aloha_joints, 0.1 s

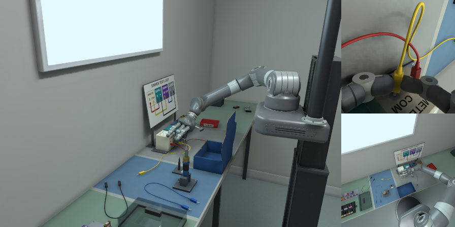R joints 78 91 61 94 -51 50 -115, 589 -123 843, 27 67 -69, 2 72 70, 5, tips 0 -17 156, 30 95 176, 0 12 160, -30 94 176. Torso joints 870. Base. Camera 134 1336 1506, 31 -90 -30, -94 -33 2
[1.360, 1.595, 1.061, 1.636, -0.898, 0.866, -2.002, 0.04, 0.000, -0.017, 0.156, 0.030, 0.095, 0.176, 0.000, 0.012, 0.160, -0.030, 0.094, 0.176, 0.870, 0.000, 0.000, 0.000]

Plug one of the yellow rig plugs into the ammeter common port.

[1.350, 1.596, 1.063, 1.625, -0.898, 0.868, -2.003, 0.00, 0.000, 0.003, 0.144, 0.030, 0.094, 0.176, 0.000, -0.022, 0.133, -0.030, 0.095, 0.176, 0.870, 0.000, 0.000, 0.000]
